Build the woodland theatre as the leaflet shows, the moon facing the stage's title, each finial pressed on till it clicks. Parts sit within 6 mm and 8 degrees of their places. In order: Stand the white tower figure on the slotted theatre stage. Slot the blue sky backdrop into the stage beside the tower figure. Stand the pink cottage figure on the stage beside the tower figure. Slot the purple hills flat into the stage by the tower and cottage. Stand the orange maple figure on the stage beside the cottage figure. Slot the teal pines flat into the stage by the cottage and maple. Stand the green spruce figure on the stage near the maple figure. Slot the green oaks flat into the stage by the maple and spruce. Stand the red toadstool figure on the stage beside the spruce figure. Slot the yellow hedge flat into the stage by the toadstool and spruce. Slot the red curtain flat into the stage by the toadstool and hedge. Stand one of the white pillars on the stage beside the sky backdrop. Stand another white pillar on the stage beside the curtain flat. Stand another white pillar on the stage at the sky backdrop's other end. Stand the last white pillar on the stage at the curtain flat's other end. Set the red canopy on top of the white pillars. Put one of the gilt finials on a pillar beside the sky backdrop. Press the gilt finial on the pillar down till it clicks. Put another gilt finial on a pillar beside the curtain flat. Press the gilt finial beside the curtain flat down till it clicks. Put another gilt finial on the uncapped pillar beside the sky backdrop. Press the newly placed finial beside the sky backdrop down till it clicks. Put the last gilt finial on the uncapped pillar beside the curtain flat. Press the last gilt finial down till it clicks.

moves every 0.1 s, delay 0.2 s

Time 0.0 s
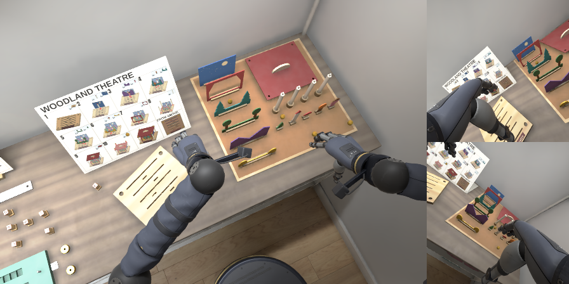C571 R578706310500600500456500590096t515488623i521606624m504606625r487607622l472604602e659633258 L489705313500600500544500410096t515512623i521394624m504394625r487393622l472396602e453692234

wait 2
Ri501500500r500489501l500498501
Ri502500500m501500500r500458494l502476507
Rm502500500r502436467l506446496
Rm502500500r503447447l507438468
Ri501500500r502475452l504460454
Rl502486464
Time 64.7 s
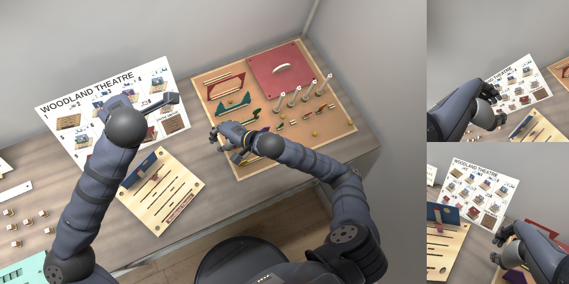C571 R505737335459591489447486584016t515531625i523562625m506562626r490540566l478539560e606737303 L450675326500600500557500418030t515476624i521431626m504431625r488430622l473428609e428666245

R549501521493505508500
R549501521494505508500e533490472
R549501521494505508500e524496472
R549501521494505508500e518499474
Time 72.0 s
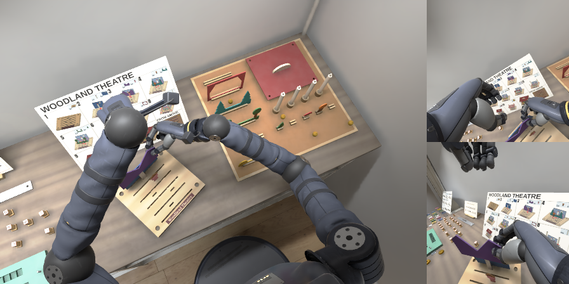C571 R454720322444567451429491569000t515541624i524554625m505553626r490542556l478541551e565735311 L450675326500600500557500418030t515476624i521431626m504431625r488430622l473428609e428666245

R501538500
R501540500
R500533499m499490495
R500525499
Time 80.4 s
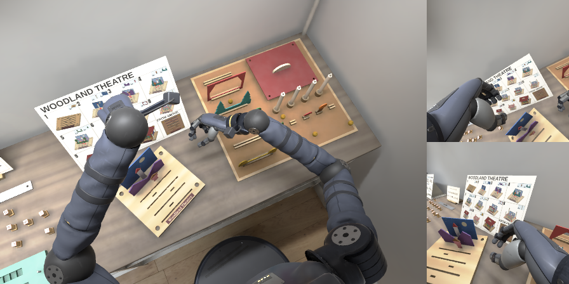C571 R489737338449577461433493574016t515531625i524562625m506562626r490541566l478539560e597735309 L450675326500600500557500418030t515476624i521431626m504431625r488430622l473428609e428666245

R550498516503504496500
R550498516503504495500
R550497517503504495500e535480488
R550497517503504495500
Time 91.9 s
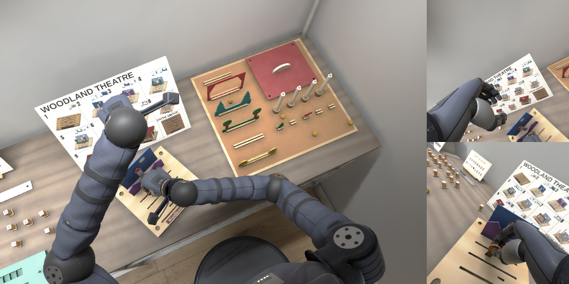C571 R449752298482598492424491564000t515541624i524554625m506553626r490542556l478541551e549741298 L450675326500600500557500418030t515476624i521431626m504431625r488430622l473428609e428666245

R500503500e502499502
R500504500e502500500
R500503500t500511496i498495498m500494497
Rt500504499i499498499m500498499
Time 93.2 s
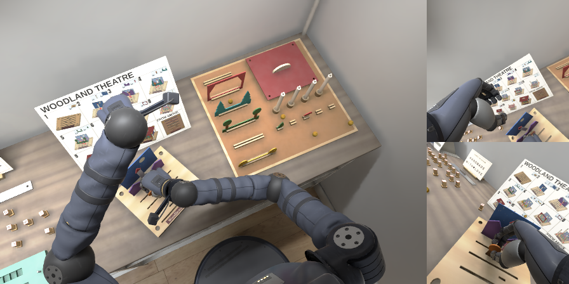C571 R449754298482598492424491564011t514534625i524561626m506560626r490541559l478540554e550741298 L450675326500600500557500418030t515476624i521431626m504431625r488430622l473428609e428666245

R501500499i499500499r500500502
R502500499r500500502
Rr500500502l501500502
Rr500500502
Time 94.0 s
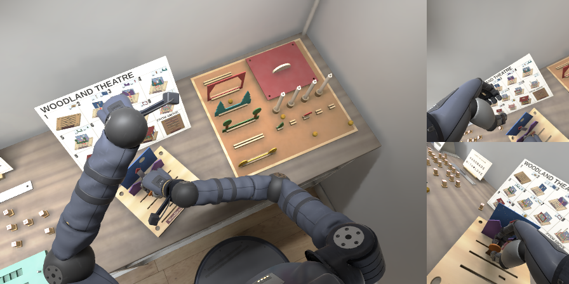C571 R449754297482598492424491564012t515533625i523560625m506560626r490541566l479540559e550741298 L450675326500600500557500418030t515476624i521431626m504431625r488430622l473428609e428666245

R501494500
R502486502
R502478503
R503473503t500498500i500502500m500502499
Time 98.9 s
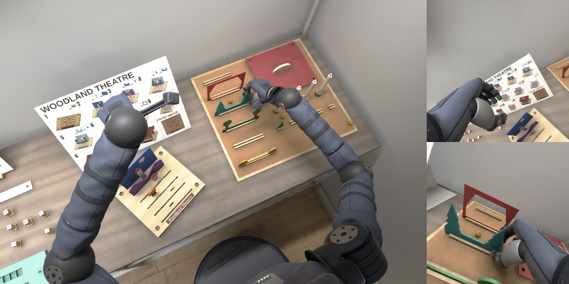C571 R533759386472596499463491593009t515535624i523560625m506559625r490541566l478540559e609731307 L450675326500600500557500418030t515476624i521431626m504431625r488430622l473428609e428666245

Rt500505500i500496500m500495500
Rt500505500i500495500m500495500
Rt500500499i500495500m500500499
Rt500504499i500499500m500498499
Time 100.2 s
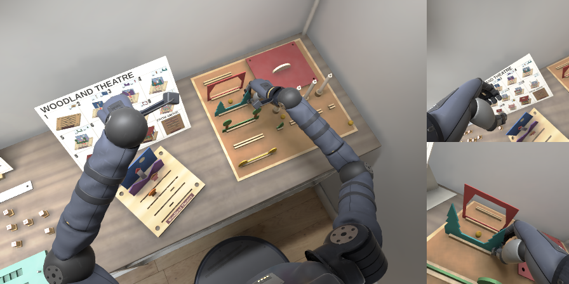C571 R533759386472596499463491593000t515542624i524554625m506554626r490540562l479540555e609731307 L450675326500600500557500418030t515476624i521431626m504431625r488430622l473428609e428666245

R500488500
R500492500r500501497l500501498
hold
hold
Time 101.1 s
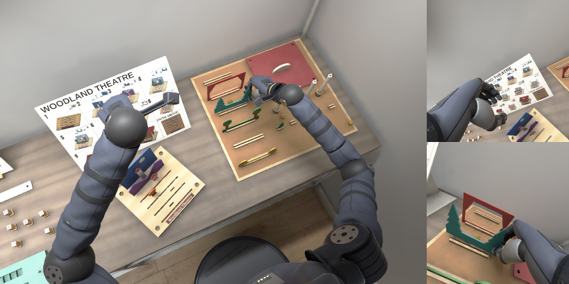C571 R533753386472596499463491592000t515541624i524554625m506554626r490542557l478541551e610729308 L450675326500600500557500418030t515476624i521431626m504431625r488430622l473428609e428666245

R485470485500492501500
R475475476500492501500
R466487467499493501500
R461495463499494501500
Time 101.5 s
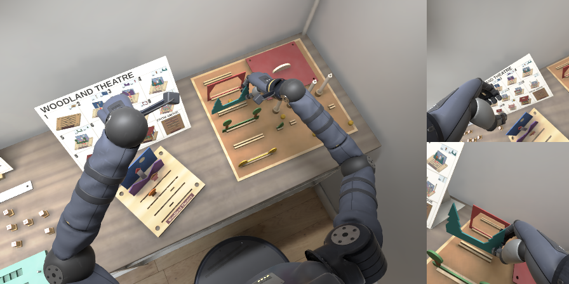C571 R528743381472596496455490589000t515541624i524554625m506554626r490542556l478541551e609727311 L450675326500600500557500418030t515476624i521431626m504431625r488430622l473428609e428666245

R461498463500494501500
R461498464500493501500
R461498463500494501500
R461498463500494501500
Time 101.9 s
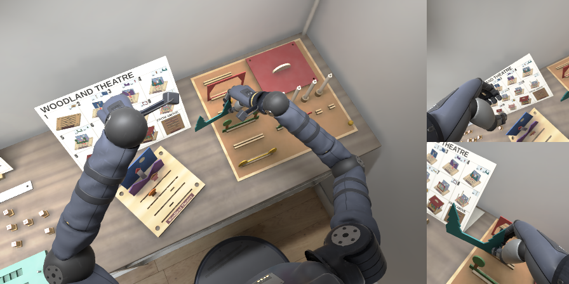C571 R509740363471596493445490583000t515541624i524554625m506554626r490542556l478541551e601731311 L450675326500600500557500418030t515476624i521431626m504431625r488430622l473428609e428666245

R462498463499493501500
R462498463499493501500
R462498463500494501500
R462498463500494501500
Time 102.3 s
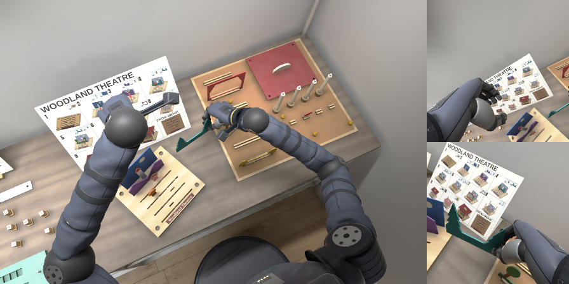C571 R494740349471595490439490578000t515541624i524554625m506554626r490542556l478541551e593734311 L450675326500600500557500418030t515476624i521431626m504431625r488430622l473428609e428666245

R461498464500494501500
R461499464500494501500
R462498464500494501500
R465498465499494501500
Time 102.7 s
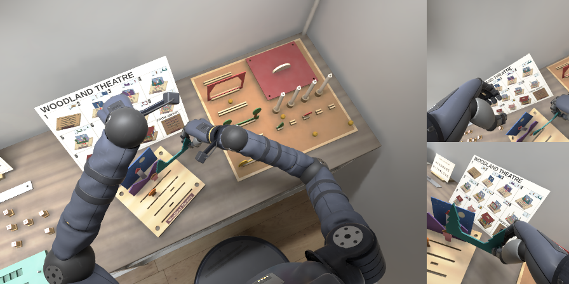C571 R475739330471595487431489572000t515541624i524554625m506554626r490542556l478541551e575737310 L450675326500600500557500418030t515476624i521431626m504431625r488430622l473428609e428666245

R468498469499495501500e472499496
R477499478500497501500
R486499487500498500500
R494500494
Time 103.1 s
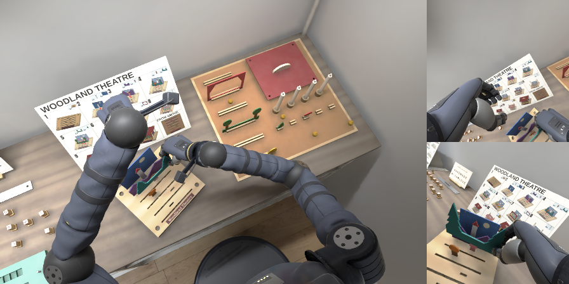C571 R462738318471594484426488567000t515541624i524554625m506554626r490542556l478541551e565738308 L450675326500600500557500418030t515476624i521431626m504431625r488430622l473428609e428666245

hold
hold
hold
hold
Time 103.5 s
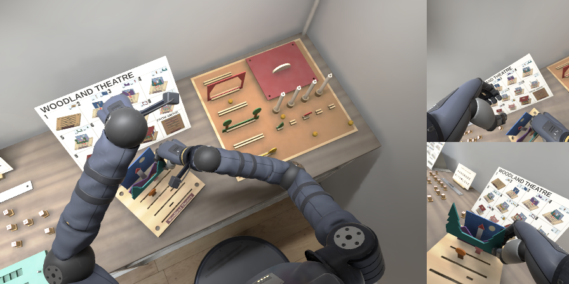C571 R460738316471594484426489566000t515541624i524554625m506554626r490542556l478541551e561738307 L450675326500600500557500418030t515476624i521431626m504431625r488430622l473428609e428666245

R500505501
R500511501501500501500
R500521501
R501529500
R501529499
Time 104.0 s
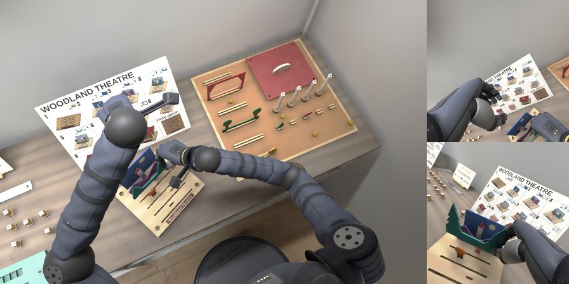C571 R460742316471594485426487566000t515541624i524554625m506554626r490542556l478541551e564740305 L450675326500600500557500418030t515476624i521431626m504431625r488430622l473428609e428666245

R500524499500500500500
R500518500
R500513500
R500506500
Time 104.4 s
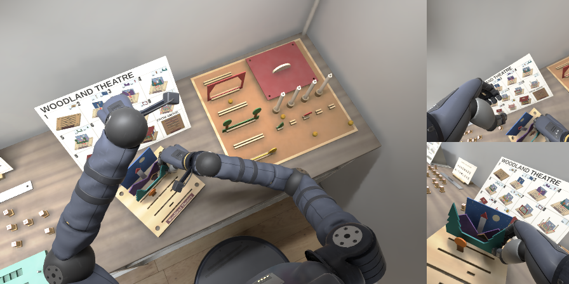C571 R460752316471594485426488566000t515541624i524554625m506554626r490542556l478541551e566743303 L450675326500600500557500418030t515476624i521431626m504431625r488430622l473428609e428666245

hold
hold
hold
Rt502519492i498490496r499501499
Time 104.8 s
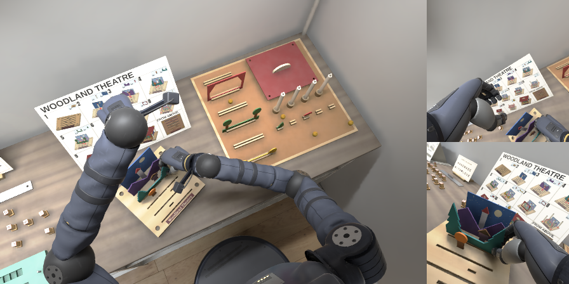C571 R460756316471594485426488566000t515541624i524554625m506554626r490542556l478541551e567744301 L450675326500600500557500418030t515476624i521431626m504431625r488430622l473428609e428666245

hold
hold
hold
hold
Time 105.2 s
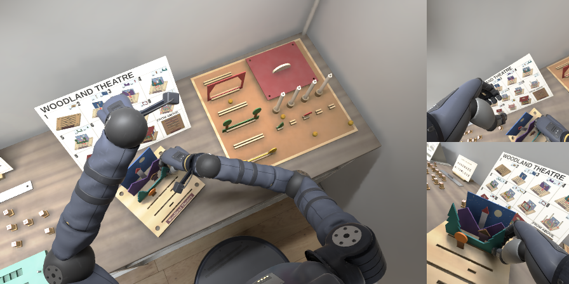C571 R460756316471594485426488566000t515541624i524554625m506554626r490543556l478542551e567744301 L450675326500600500557500418030t515476624i521431626m504431625r488430622l473428609e428666245

hold
R500501499
R500502500499501499500
R499502500
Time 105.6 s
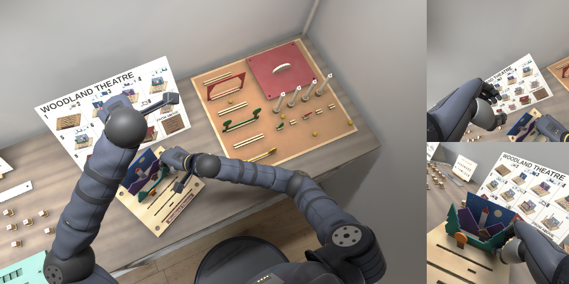C571 R460756316471594485426488566000t515541624i524554625m506554626r489543556l478542551e567744301 L450675326500600500557500418030t515476624i521431626m504431625r488430622l473428609e428666245

R499501501500500500500
R500502501
hold
R500502501
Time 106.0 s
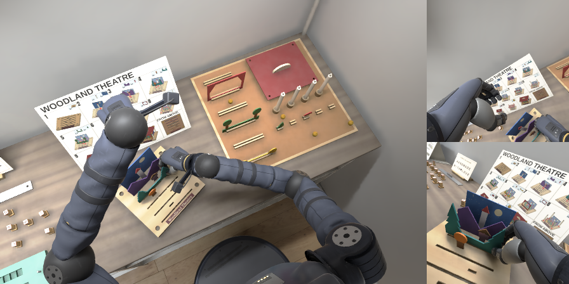C571 R460757316471595484426489566000t515541624i524554625m506554626r489543556l478542551e567744301 L450675326500600500557500418030t515476624i521431626m504431625r488430622l473428609e428666245

R499502501
R500502501
R501501501
R502501501
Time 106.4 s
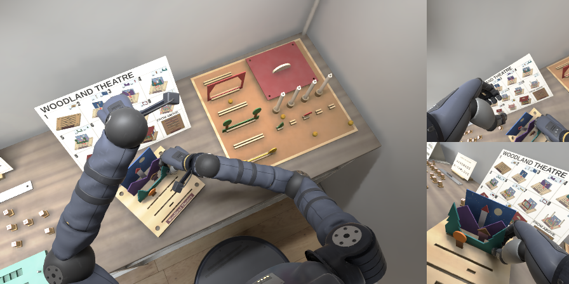C571 R460758316471595484426489566000t515541624i524554625m506553625r489543556l478542551e567744301 L450675326500600500557500418030t515476624i521431626m504431625r488430622l473428609e428666245

R501501501501500499500
R500501500502500498500
R499500499502500498500
R499501498502500499500
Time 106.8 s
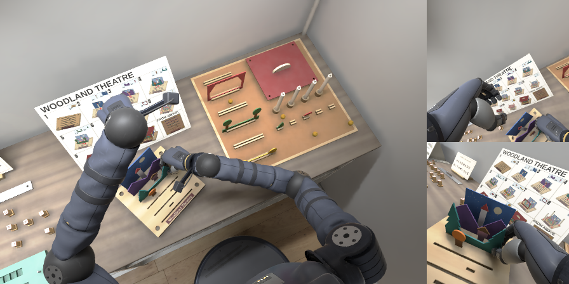C571 R460758317472595485426489566000t515541624i524553625m506553625r489543556l478542551e567744301 L450675326500600500557500418030t515476624i521431626m504431625r488430622l473428609e428666245

R499501498502500499500
hold
hold
hold
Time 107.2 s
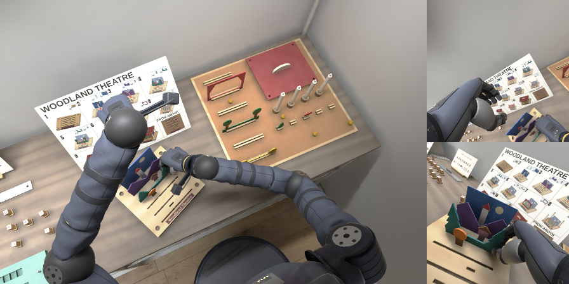C571 R460759316474596488426488566000t515541624i524553625m506553626r489543556l478542551e566744301 L450675326500600500557500418030t515476624i521431626m504431625r488430622l473428609e428666245

hold
hold
hold
hold
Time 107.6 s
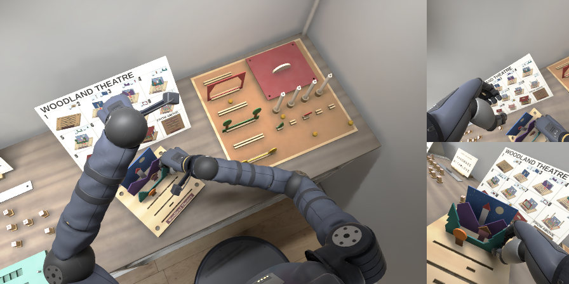C571 R460759316474596488426488566000t515541624i524553625m506553626r489543556l478542551e566744301 L450675326500600500557500418030t515476624i521431626m504431625r488430622l473428609e428666245

hold
R500502500
R500504500
R500505500
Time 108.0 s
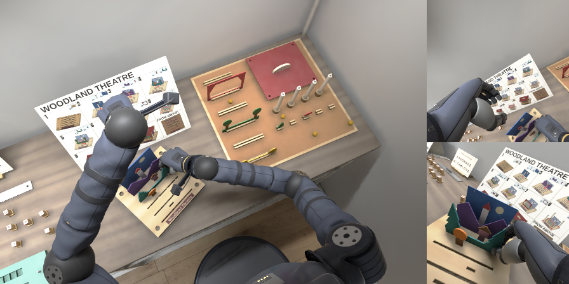C571 R460759316474596488426488566000t515541624i524553625m506553626r489543556l478542551e566744301 L450675326500600500557500418030t515476624i521431626m504431625r488430622l473428609e428666245

R500504500t501515495i498492497m500492496
Rt500505499i499497499m500497499
Rt500499500i500501500m500501500
Rt500498500i500502500m500502500
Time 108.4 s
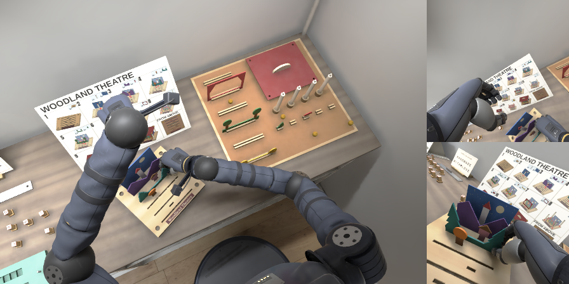C571 R460760316474596488426488566000t515541624i524554625m506553625r489543556l478542551e567744301 L450675326500600500557500418030t515476624i521431626m504431625r488430622l473428609e428666245

Rt500497499i500504500m500504500
Rt500497499i500505500m500505500
Rt500494499i500505500m500507500r500498504l501499504
Rt500496500i500503500m500508500r500499503l500499503
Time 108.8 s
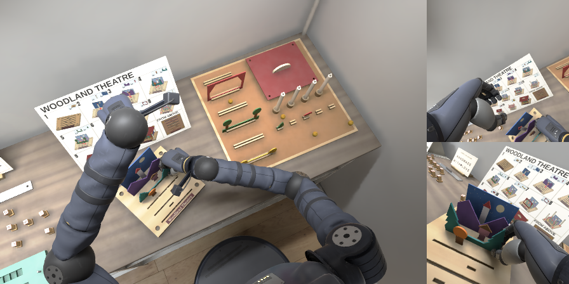C571 R460760316474596488426488566003t515538625i524556625m507555625r489543556l478542551e567745300 L450675326500600500557500418030t515476624i521431626m504431625r488430622l473428609e428666245

Rr501498507l501498506
Rm500505500r500500504l500499503
Rr500500504l500500503
R500499499r500500502l500500502
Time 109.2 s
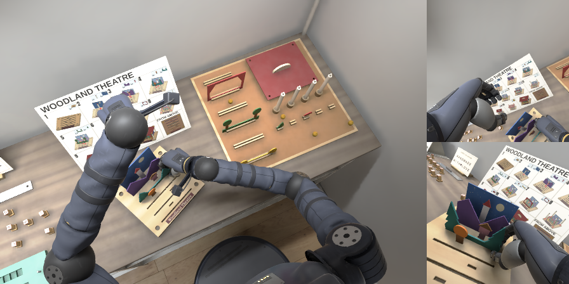C571 R460761316474596488426488566012t515533624i524560625m506561625r490541560l478540554e567745300 L450675326500600500557500418030t515476624i521431626m504431625r488430622l473428609e428666245

R501500498m500501501r500500502
Rm500500501r500500502
Rm500499501r500500502l501500501
Rm500498500r500499501l501500501
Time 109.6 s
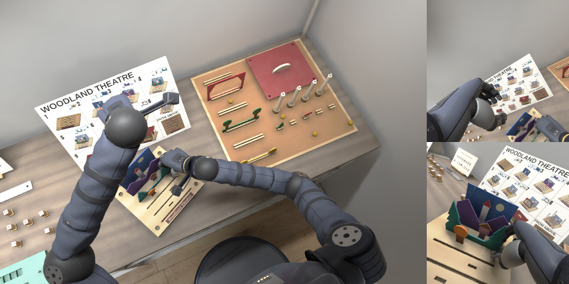C571 R460761316474596488426488566014t515533624i524560625m506564625r490541564l478539558e567745300 L450675326500600500557500418030t515476624i521431626m504431625r488430622l473428609e428666245

Rm500497499r500499501
R501498500
R501493501
R502487503
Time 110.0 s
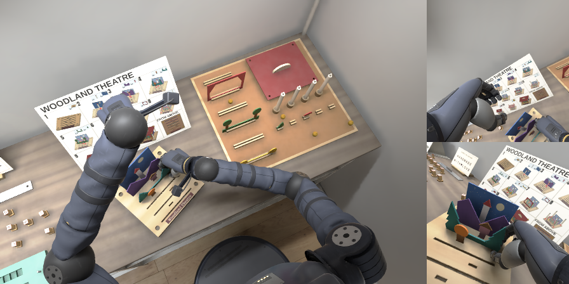C571 R461760316474596488426488566012t515533624i524560625m506561625r490540566l479539559e567745300 L450675326500600500557500418030t515476624i521431626m504431625r488430622l473428609e428666245

R504481504
R505475504t500498500i500503500m500502500
R503468504
R504466503
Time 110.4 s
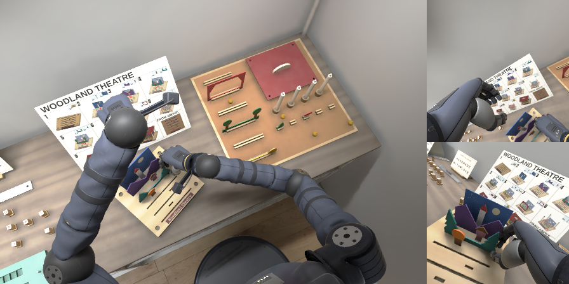C571 R462752317474596488426488566013t515533624i524561625m506561625r490540566l479539559e566742303 L450675326500600500557500418030t515476624i521431626m504431625r488430622l473428609e428666245

R516469507501502499500
R530477512501504497500e516490514
R541489516501505497500e529493511
R546499519502506497500
